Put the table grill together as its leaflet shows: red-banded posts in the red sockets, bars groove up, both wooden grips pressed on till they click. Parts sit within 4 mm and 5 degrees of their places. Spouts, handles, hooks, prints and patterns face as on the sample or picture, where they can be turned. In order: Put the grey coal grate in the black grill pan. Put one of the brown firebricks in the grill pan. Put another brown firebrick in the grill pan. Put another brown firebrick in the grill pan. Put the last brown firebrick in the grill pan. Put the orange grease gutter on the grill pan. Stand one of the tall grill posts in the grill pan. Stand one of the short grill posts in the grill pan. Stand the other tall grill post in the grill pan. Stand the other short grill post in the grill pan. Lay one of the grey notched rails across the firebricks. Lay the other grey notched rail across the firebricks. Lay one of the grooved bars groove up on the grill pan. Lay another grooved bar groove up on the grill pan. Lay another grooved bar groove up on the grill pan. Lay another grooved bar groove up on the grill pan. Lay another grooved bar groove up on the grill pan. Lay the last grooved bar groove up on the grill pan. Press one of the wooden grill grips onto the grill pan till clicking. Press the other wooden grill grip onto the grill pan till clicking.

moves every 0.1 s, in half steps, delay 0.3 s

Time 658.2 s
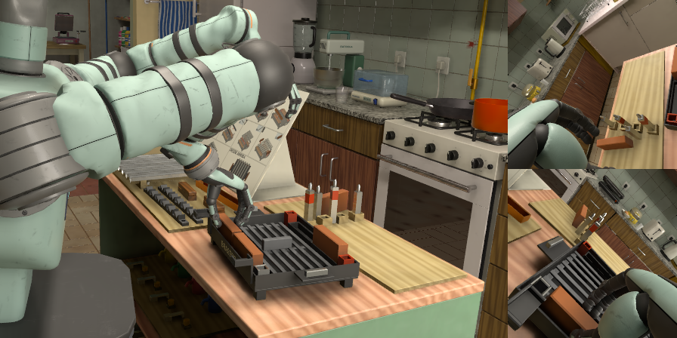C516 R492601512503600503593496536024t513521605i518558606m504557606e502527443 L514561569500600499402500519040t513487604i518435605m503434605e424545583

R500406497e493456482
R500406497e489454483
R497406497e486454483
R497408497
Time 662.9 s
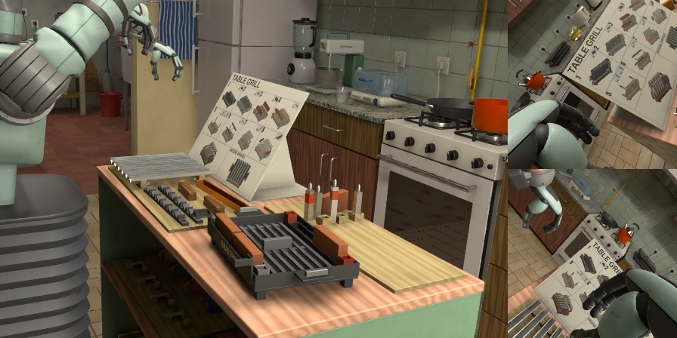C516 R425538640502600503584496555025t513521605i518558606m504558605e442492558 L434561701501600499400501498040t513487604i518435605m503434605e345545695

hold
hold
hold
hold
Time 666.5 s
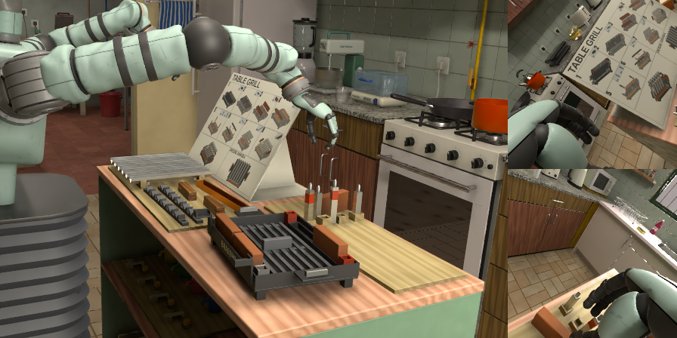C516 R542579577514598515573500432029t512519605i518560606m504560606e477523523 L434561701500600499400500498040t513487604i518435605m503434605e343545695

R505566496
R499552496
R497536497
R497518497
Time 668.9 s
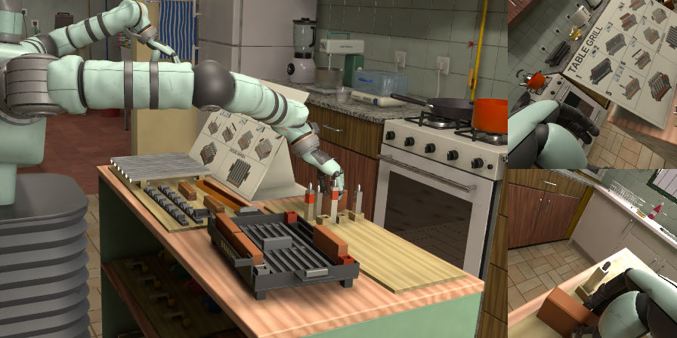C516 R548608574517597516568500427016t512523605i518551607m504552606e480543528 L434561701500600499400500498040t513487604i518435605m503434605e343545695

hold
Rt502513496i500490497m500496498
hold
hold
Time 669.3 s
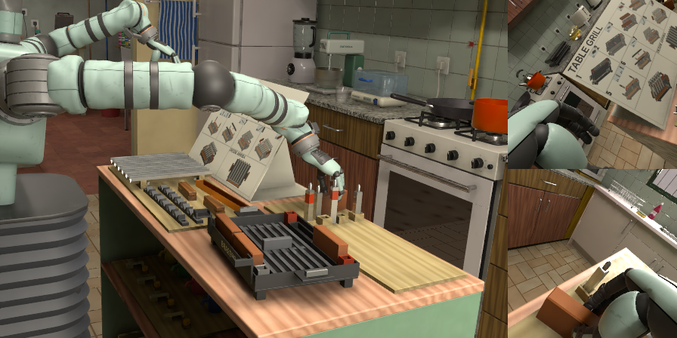C516 R548608574517597516568500427014t512525605i518551606m504552606e480543528 L434561701500600499400500498040t513487604i518435605m503434605e343545695

R497494497
R497480497
R499462498
R497446497
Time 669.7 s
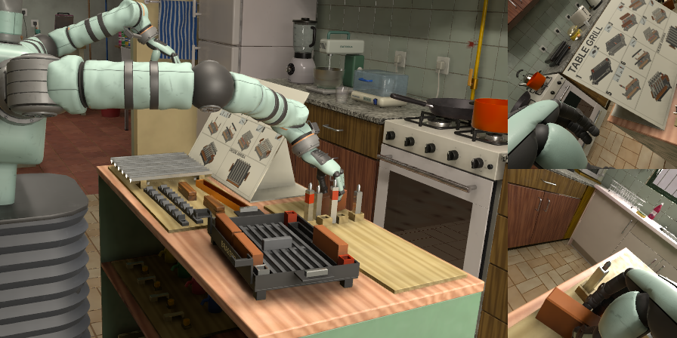C516 R548608574517597516568500427014t512525604i519550606m504552605e480543528 L434561701500600499400500498040t513487604i518435605m503434605e343545695

R497432497
R498428494500498500500
R495430491500494500500
R492432481498490501500
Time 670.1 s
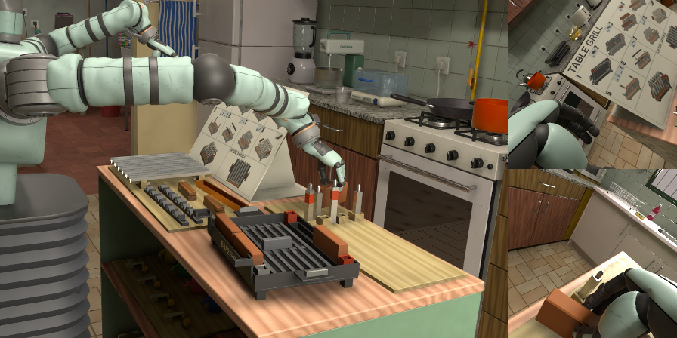C516 R548601574517597516568500427014t512525604i519550606m504552605e480538527 L434561701500600499400500498040t513487604i518435605m503434605e343545695

R488436469497482500500
R480446449497468500500
R475456433497454503500
R469472420497446503500e478490374
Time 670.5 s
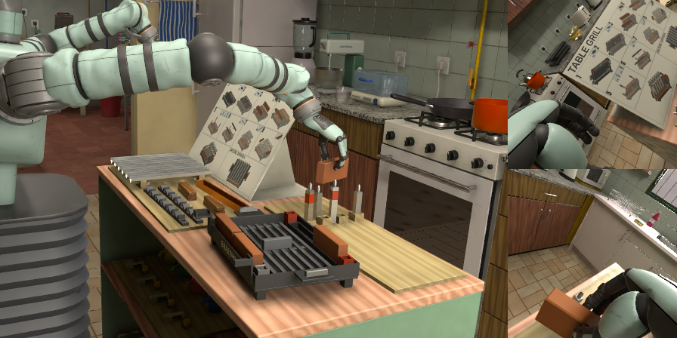C516 R547587572516597516571500430014t512525604i519550606m504552605e479529522 L434561701500600499400500498040t513487604i518435605m503434605e343545695

R467486414496442501500
R468494413496440501500
R467496414497440503500
R467502414495440504500
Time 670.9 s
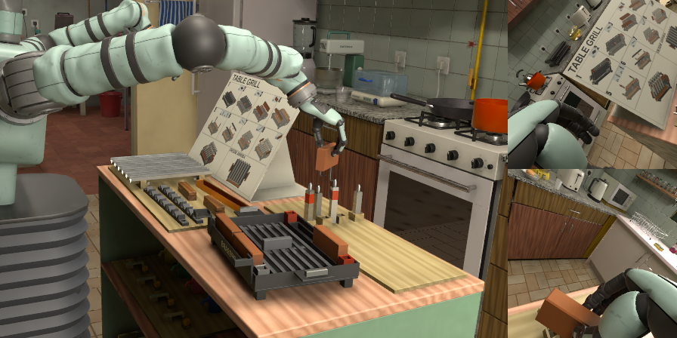C516 R542578559510598518590498456014t512525604i519550606m504552605e476522499 L434561701500600499400500498040t513487604i518435605m503434605e343545695

R467506414494440502500
R470522421496446501500
R475540433498454501500
R482556455498468501500
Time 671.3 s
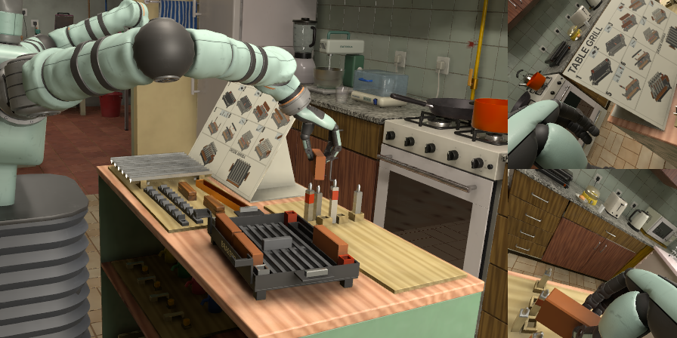C516 R534578541502599516600499499014t512525604i519550606m504552605e465523474 L434561700500600499400500498040t513487604i518435605m503434605e343545695

R491564476498482501500
R495554491t503513497
R497536497
R496516498
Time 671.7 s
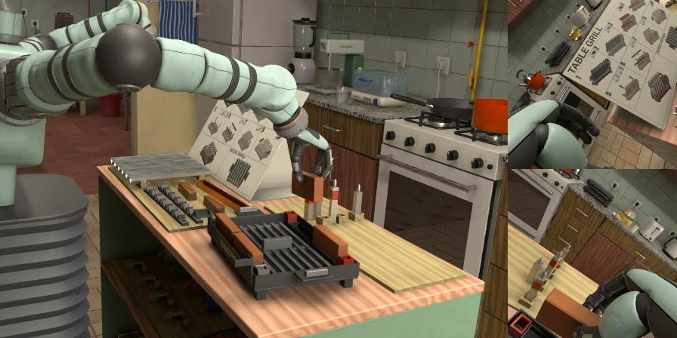C516 R529586527496599514594499533014t512525604i519550606m504552605e456526463 L434561700500600499400500498040t513487604i518435605m503434605e344545695

R496502498
hold
hold
hold
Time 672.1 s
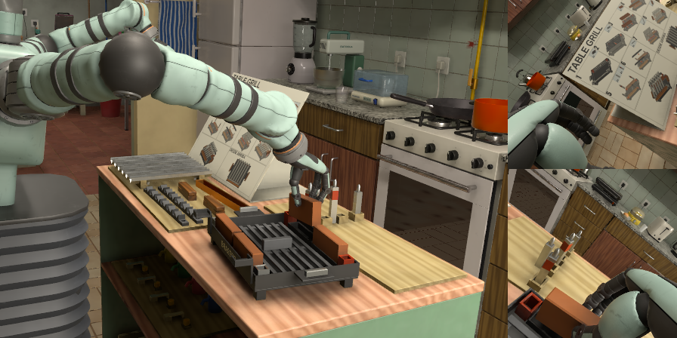C516 R528596526495599513593500536014t513525605i519550606m504552605e457528463 L435561700500600499400500498040t513487604i518435605m503434605e344545695

hold
R498496501
hold
R498496501
hold
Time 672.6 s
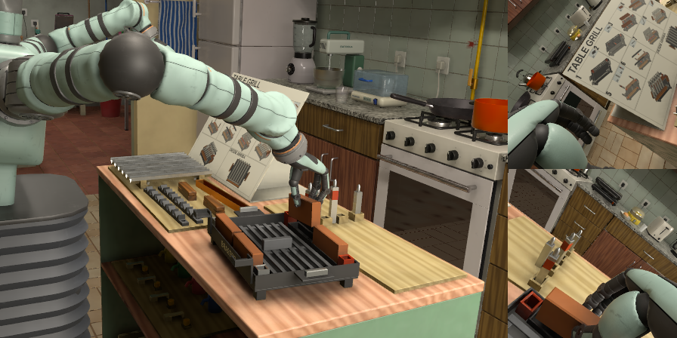C516 R528596526495599513593500536014t513525605i519550606m504552605e457528463 L434561700500600499400500498040t513487604i518435605m503434605e344545695

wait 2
R499498498502502499500
R500500497503506497500
R500502497504508499500
R500506497
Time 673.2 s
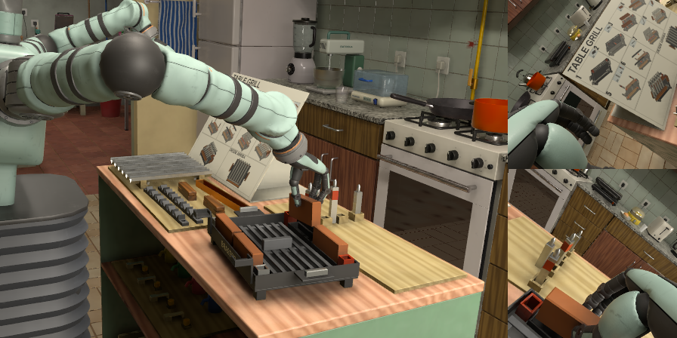C516 R529596526495599513593500535014t513525605i519550606m504552605e457528464 L434561700500600499400500498040t513487604i518435605m503434605e344545695

R499508498
R497508500
R497506500
R497506500
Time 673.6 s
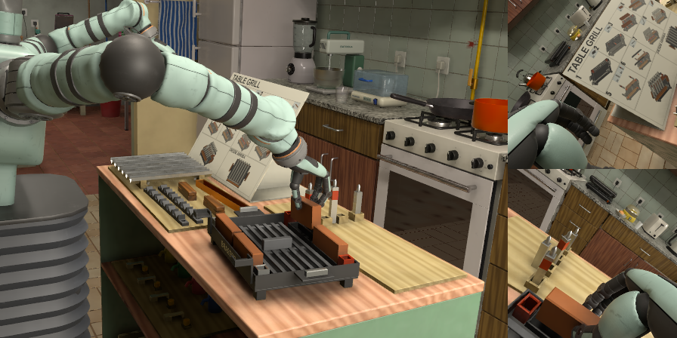C516 R529597526496599516595499532014t513525605i519550606m504552605e458529464 L434561700500600499400500498040t513487604i518435605m503434605e344545695

R499506498
R499506498
R497506500
R495502504
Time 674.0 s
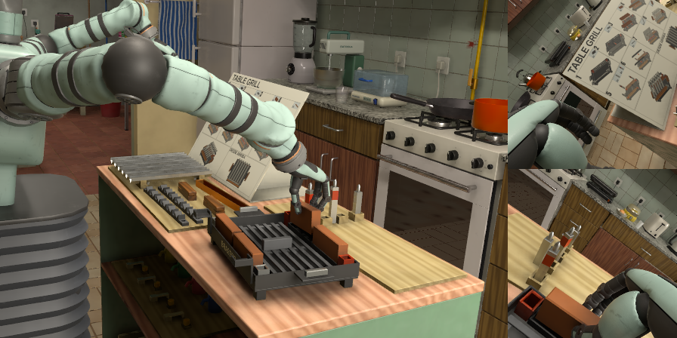C516 R529600526496599516595498532014t513525605i519550606m504552605e458529464 L434561700500600499400500498040t513487604i518435605m503434605e344545695

R497500503503500500500
R499502498507500502500
R499504496510500502500t502513496i498489496m500497499
R499506493510500502500
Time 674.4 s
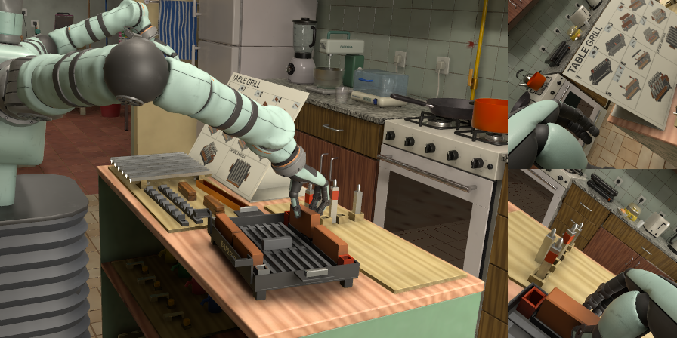C516 R529601526496599516595499532014t513525605i519550606m504552605e459530464 L434561700500600499400500498040t513487604i518435605m503434605e344545695

R499508493508500504500
R499506496
R499504498
R497500500
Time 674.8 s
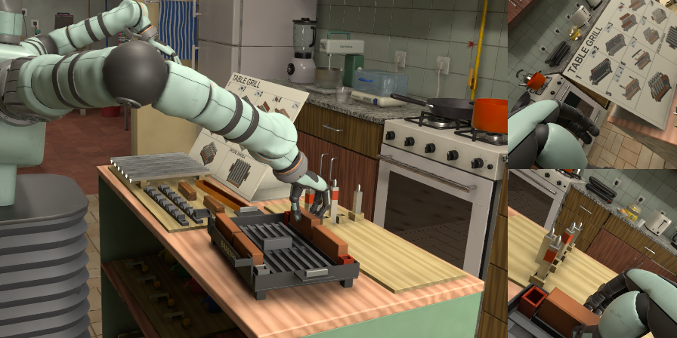C516 R529603525494597522595499532014t513525605i517551606m504552605e458531464 L434561700500600499400500498040t513487604i518435605m503434605e344545695

hold
hold
Rt502510497i500492497m500498499
R497498500t500503499i500497499m500499500
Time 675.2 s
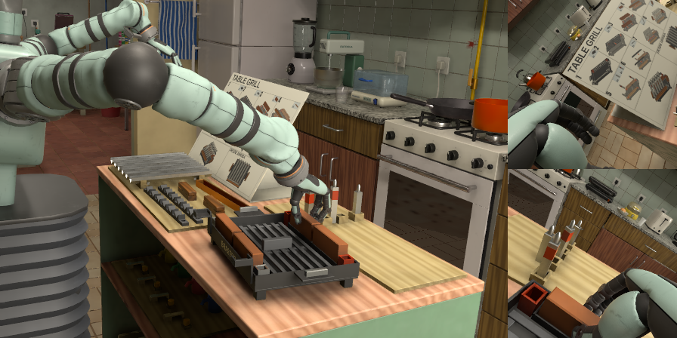C516 R529604525493597523595499532014t513525605i517550606m504552605e459531464 L434561700500600499400500498040t513487604i518435605m503434605e344545695

Rt500499500i500501500m500501500
Rt500499500i500501500
Rt500498500i500502500m500502500
Rt500498500i500502500m500503500
Rt500495500i499506500m500505500
Rt500497500i500506500m500504500
Rt500499500i500504499m500502500
hold
R499494498
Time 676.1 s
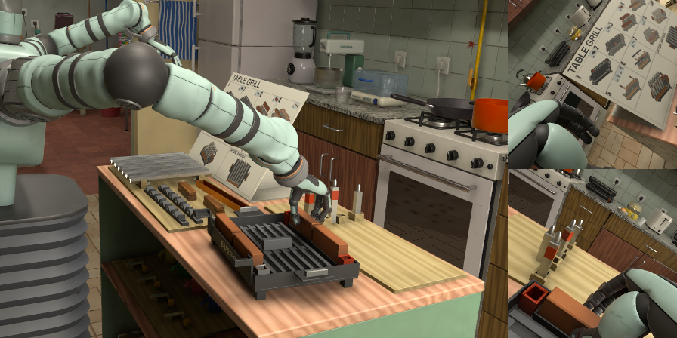C516 R529605525493597523595499532021t512521605i517554606m504556605e459532464 L434561700500600499400500498040t513487604i518435605m503434605e344545695

R499482498
R497466503t500501500
R489448512499498498500
R477440526t500498500i500502500m500503500
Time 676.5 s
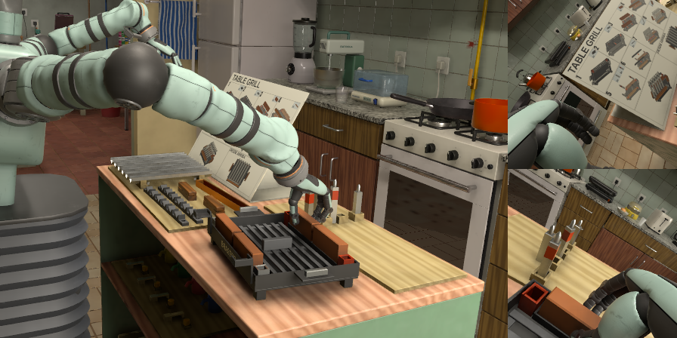C516 R529604525493597523595499532025t512520605i517558605m504558605e459531464 L434561700500600499400500498040t513487604i518435605m503434605e344545695

R460460553496496498500t500496500i500504500m500504500e502480509
R446486574492492496500e516490520
R442500585492490496500
R441506586492490496500
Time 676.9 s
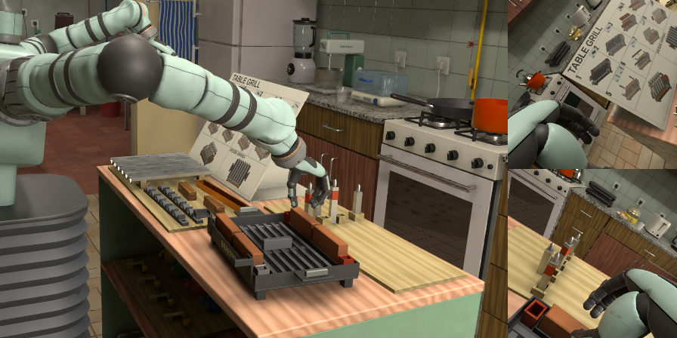C516 R527595528494597523595498533025t512520605i517558605m504558605e456528462 L434561700500600499400500498040t513487604i518435605m503434605e344545695

R438508586492492496500
R437510584490492498500
R438508583490490498500
R440508584493490498500
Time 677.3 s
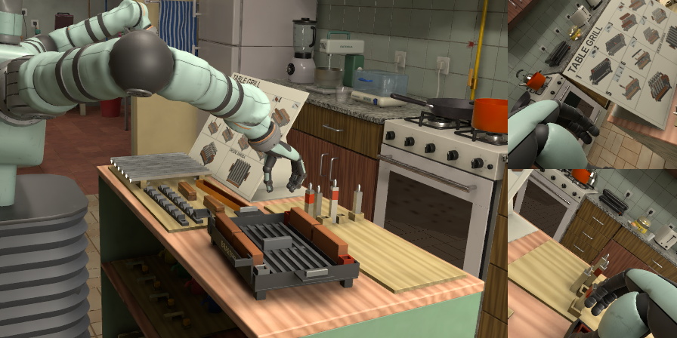C516 R515594546496599516592498539032t512517605i517562605m504562605e461528468 L434561701500600499400500498040t513487604i518435605m503434605e344545695

R440508584493492498500e541502577
R438508583492492496500e540498588
R438510583492490496500
R441512580492492496500
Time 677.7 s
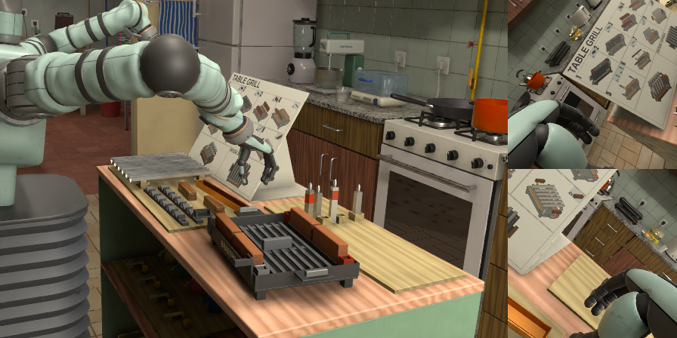C516 R502597564497600509589499545033t512517605i517562605m504562605e470529480 L434561700500600499400500498040t513487604i518435605m503434605e344545695

R451524567493494498500
R464536547496494498500
R480536523
R494528505
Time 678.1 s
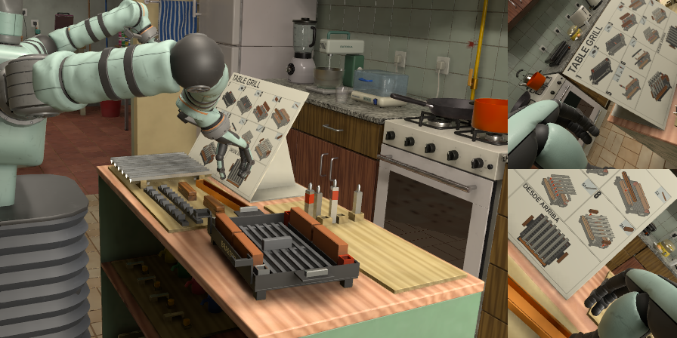C516 R489600583500600502587499550033t512517605i517562605m504562605e478529500 L434561701500600499400500498040t513487604i518435605m503434605e344545695

R497516497
hold
hold
hold
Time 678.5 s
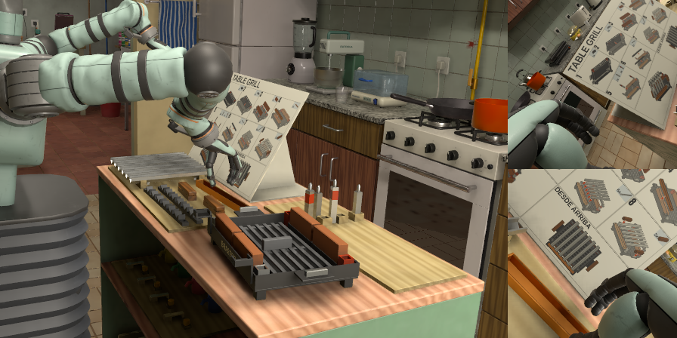C516 R485608590500600500585500552033t512517605i517562605m504562605e480534510 L434561701500600499400500498040t513487604i518435605m503434605e344545695

hold
hold
R501498494
hold
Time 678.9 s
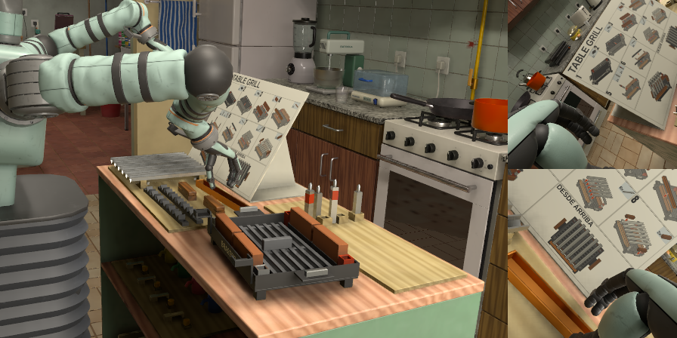C516 R484608590500600500585500552033t512517605i517562605m504562605e480535510 L434561701500600499400500498040t513487604i518435605m503434605e344545695

hold
hold
R499510498
R499522498
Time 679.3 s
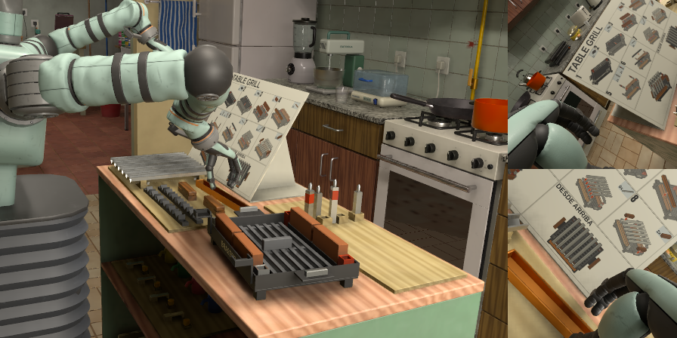C516 R485608589500600500585500552033t512517605i517562605m504562605e480535510 L434561701500600499400500498040t513487604i518435605m503434605e344545695

R500524497
R500522497
hold
R497502497
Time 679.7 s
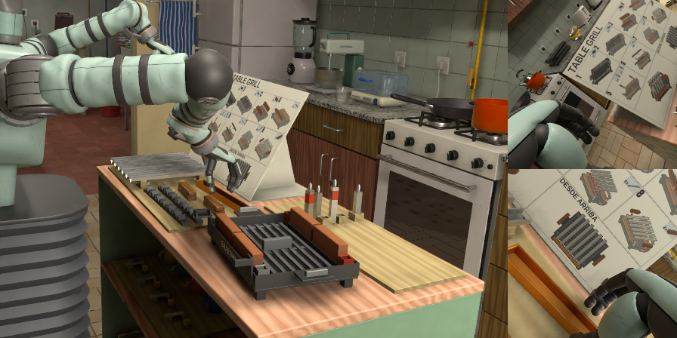C516 R485612590500600500585500552033t512517605i517562605m504562605e480536510 L434561701500600499400500498040t513487604i518435605m503434605e344545695

hold
Rt501507500i500496500m500495500
hold
Rt500507500i500495500m500495500
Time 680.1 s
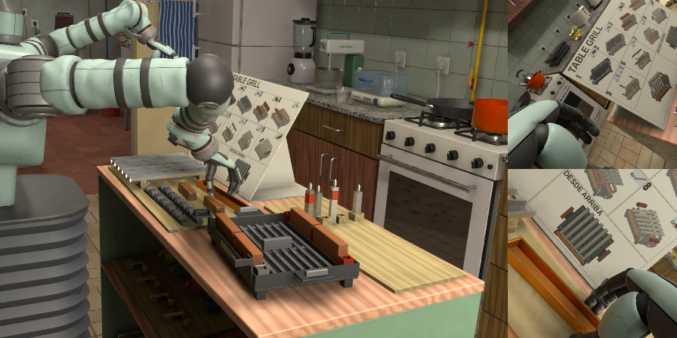C516 R485614589500600500585500552033t512517605i517562605m504562605e480538511 L434561701500600499400500498040t513487604i518435605m503434605e344545695

Rt500506500i500495500m500495500
Rt500505500i500496500m500495500
Rt500500499i500495500m500499500
Rt500505499i500499500m500499499
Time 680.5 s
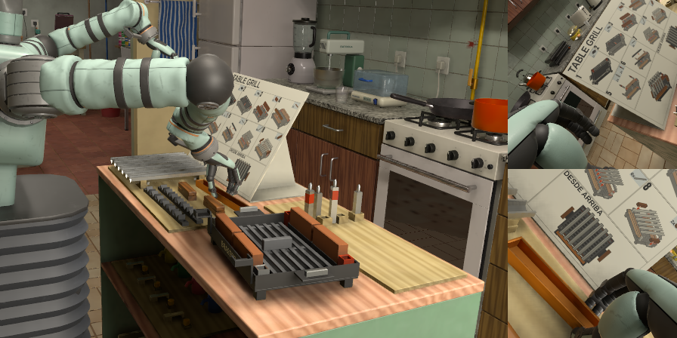C516 R485614589500600500585500552022t513523605i517558605m504557605e480539511 L434561701500600499400500498040t513487604i518435605m503434605e344545695

Rt501510497i500496499m500497498
Rt501515496i500494498m500496498
hold
Ri500492497m500495498
hold
Ri500493498
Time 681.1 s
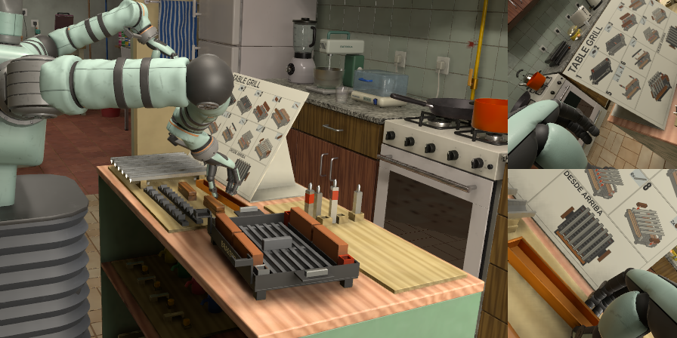C516 R485614589500600500585500552018t513525605i517556605m503556605e480539511 L434561701500600499400500498040t513487604i518435605m503434605e344545695

hold
R500488497
R499472496
R498456488
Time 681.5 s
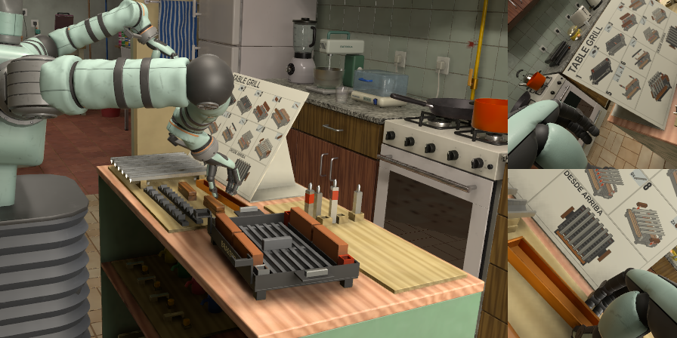C516 R485615589500600500585500552018t513525605i518555605m503555605e480539511 L434561701500600499400500498040t513487604i518435605m503434605e344545695

R500444477
R501442456498502501500
R503452431498504501500
R504466409500506500500
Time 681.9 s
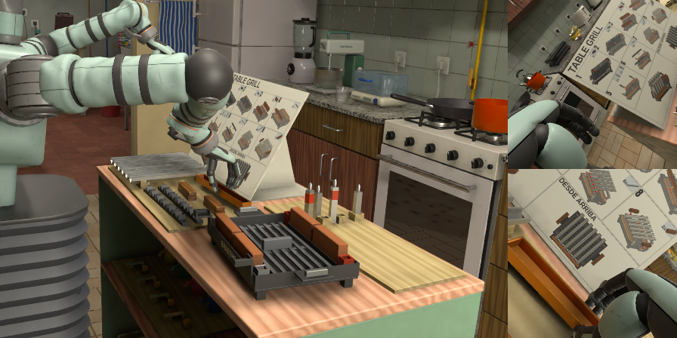C516 R485610589500600500585500552018t513525605i518555605m503555605e480535509 L434561701500600499400500498040t513487604i518435605m503434605e344545695

R505476394500506500500
R505480388500506500500
R505482388500506500500
R504482389498506501500
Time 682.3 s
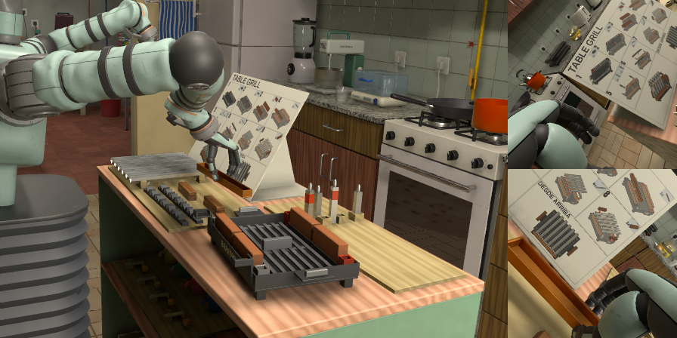C516 R485600575500600500587500550018t513525605i518555605m503555605e476528494 L434561701500600499400500498040t513487604i518435605m503434605e344545695

R504482389497506500500
R505484391497506500500
R505484391498508501500
R505482391500508500500
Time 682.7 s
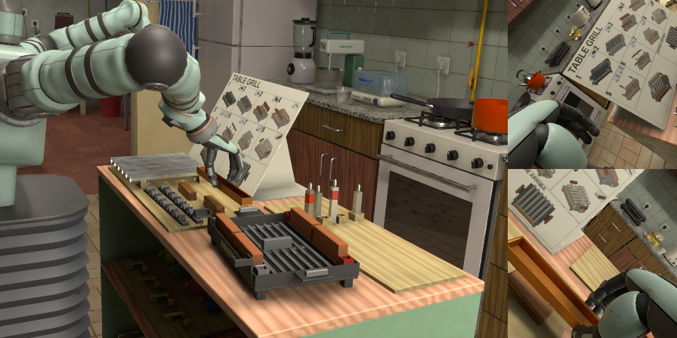C516 R487596551500600501589500546018t513525605i518555605m503555605e462525470 L434561700500600499400500498040t513487604i518435605m503434605e344545695

R505480391500506500500
R505480391498506501500
R505482391498506501500e403504465
R504492399500506500500e417506477
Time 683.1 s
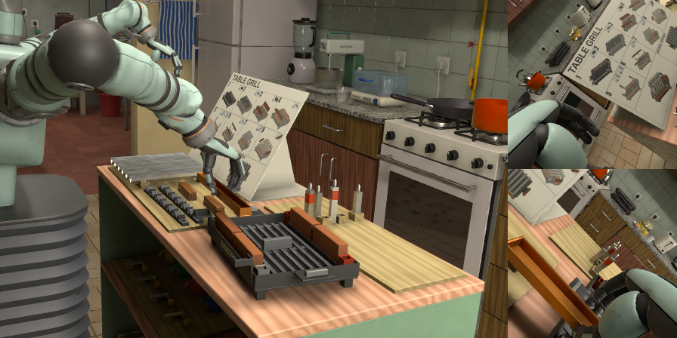C516 R488593528500600500591500542018t513525605i518555605m503555605e440524452 L434561700500600499400500498040t513487604i518435605m503434605e344545695

R504510415499506498500e444504488
R502524442
R500528472
R499522493
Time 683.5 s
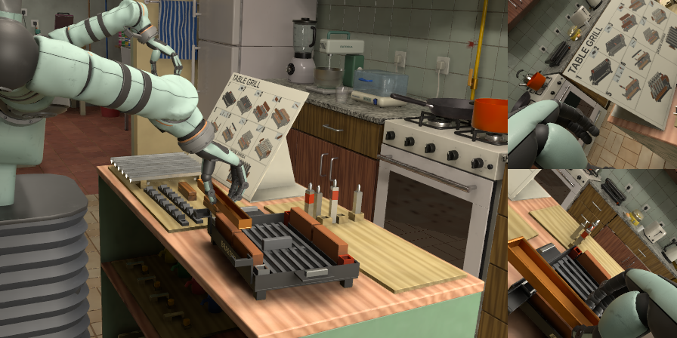C516 R489590504500600501593500538018t513525605i518555605m503555605e418524444 L434561700500600499400500498040t513487604i518435605m503434605e344545695

R499508498
hold
R497496500
hold
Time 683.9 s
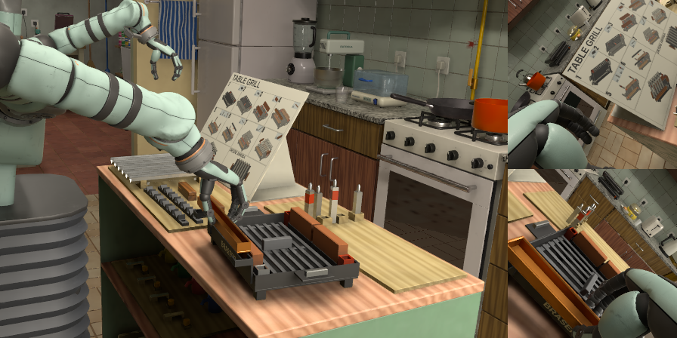C516 R490596496500600500593500537018t513525605i518555605m503555605e415524444 L434561700500600499400500498040t513487604i518435605m503434605e344545695

R498498501
R497502503500498503500
R496504501
R497504500
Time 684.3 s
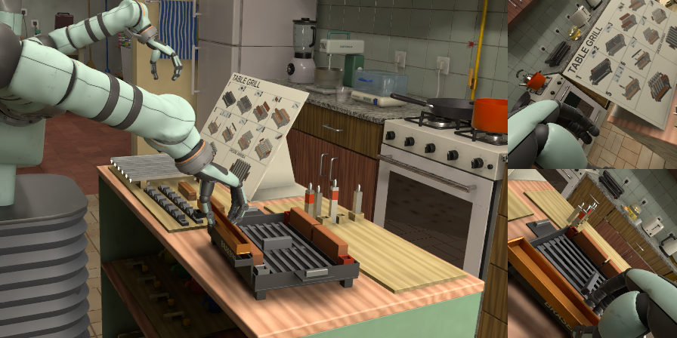C516 R489596496500600500593500536018t513525605i518555605m503555605e415524444 L434561700500600499400500498040t513487604i518435605m503434605e344545695

R497506500
R496506498
R497506497
R499506498
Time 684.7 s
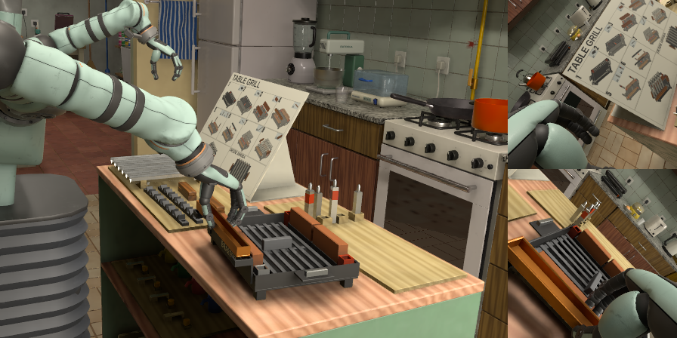C516 R489598497499600500593501537018t513525605i518555605m503555605e416524444 L434561700500600499400500498040t513487604i518435605m503434605e344545695

R498504501
hold
hold
hold
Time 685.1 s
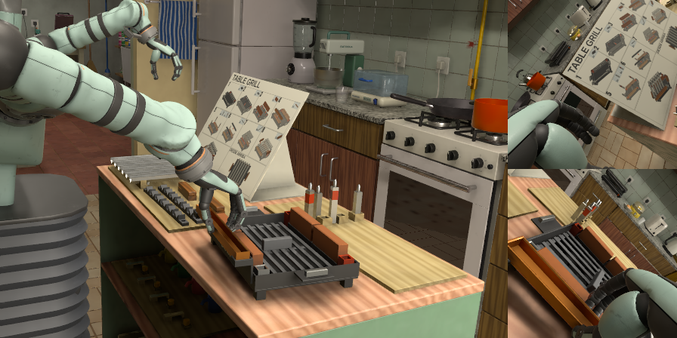C516 R489600497499600500593501537018t513525605i518555605m503555605e417524444 L434561700500600499400500498040t513487604i518435605m503434605e344545695

Rt500510497i499494498m500497499
Rt500503500i500498500m500499500
Rt500499500i500501500m500501500
Rt500499500i500502500m500501500
Rt500498500i500502500m500502500
Rt500498500i500503500m500503500
Rt500497500
Rt500497500i500501500m500501500
hold
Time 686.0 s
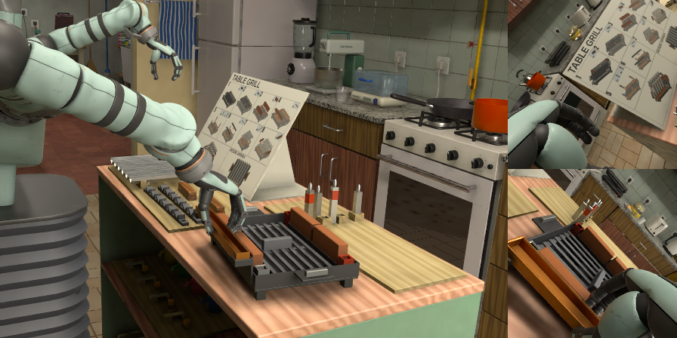C516 R489600497499600499593501537022t513522605i518557605m503557605e417524444 L434561700500600499400500498040t513487604i518435605m503434605e344545695

hold
R499494498
R499482498
R501466502500502500500
R508448514500510500500
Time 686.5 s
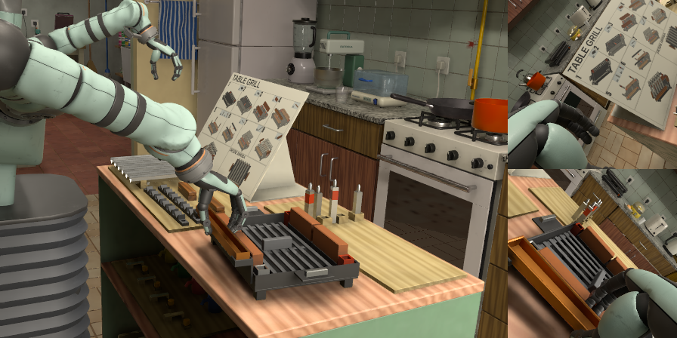C516 R489600497499600500593501537027t513520605i518559605m503559605e417524444 L434561700500600499400500498040t513487604i518435605m503434605e344545695

R521440529500522500500t500502500i500498500m500498500
R541456551500536500500t500506499m500499500
R558476572500550500500t500502500m500499500
R567484580499556498500
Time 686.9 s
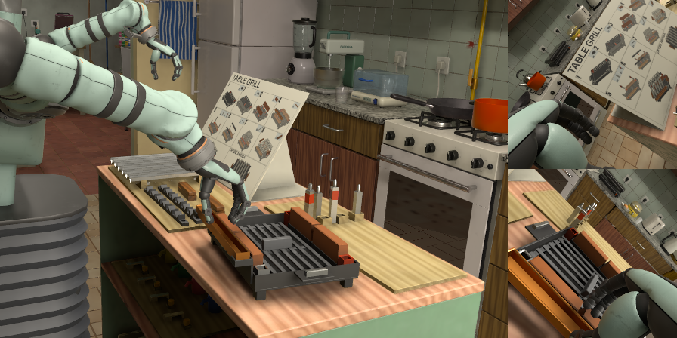C516 R490593498499600500594501534027t513519605i518559605m503559605e417524444 L434561700500600499400500498040t513487604i518435605m503434605e344545695

R568488581499556498500
R564490580500556497500t500499500e625502589
R561488579500558497500e615500605
R562486581499558498500e602496618
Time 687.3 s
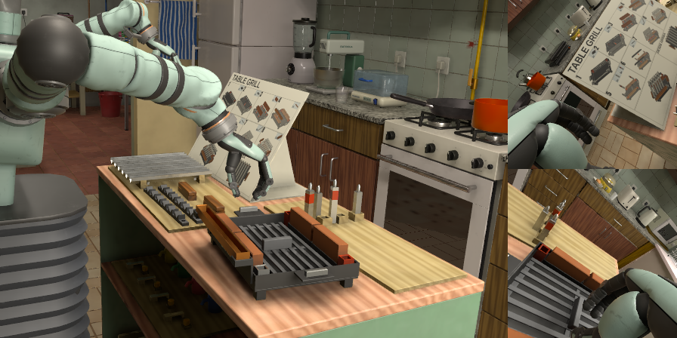C516 R502587512498600500600502500022t513522605i518557605m503558605e439523452 L434561700500600499400500498040t513487604i518435605m503434605e344545695

R562490581499556498500
R564490580497556497500
R563492578497556497500
R553508566500548497500
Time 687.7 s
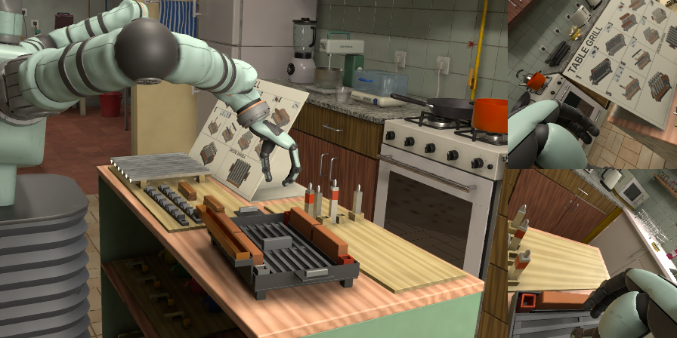C516 R516585530498600501591502458023t512522605i518557605m503558605e464523473 L434561700500600499400500498040t513487604i518435605m503434605e344545695

R540524550500536497500
R523532525500520497500
R508530507
R500516497500500500500
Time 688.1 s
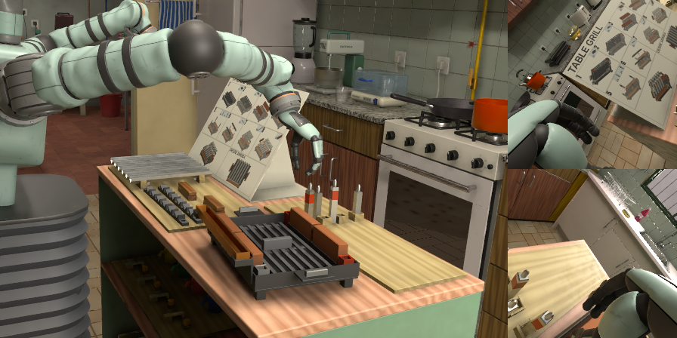C516 R530585547499600500567501425023t512521605i518557605m503558605e477525501 L434561701500600499400500498040t513487604i518435605m503434605e344545695

R498504494500500500500
R499498496
hold
R499500498
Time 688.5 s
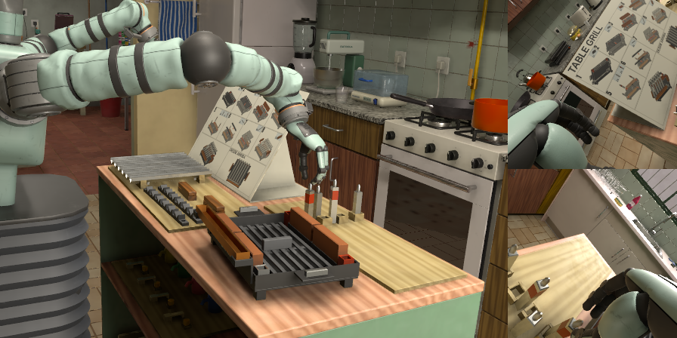C516 R533591551500600500560500420023t512521605i518557605m503558605e479529508 L434561701500600499400500498040t513487604i518435605m503434605e343545695

R497508497
R499516496
R499522496
R497526497
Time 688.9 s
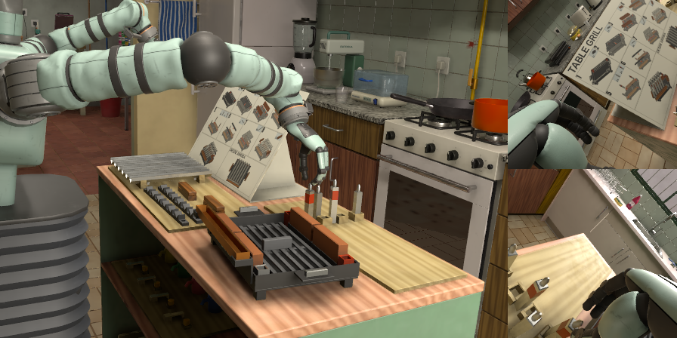C516 R533591551500600500560500420023t512521605i518557605m503558605e479529508 L434561701500600499400500498040t513487604i518435605m503434605e343545695

R497524497
R499518498
R499508498
hold
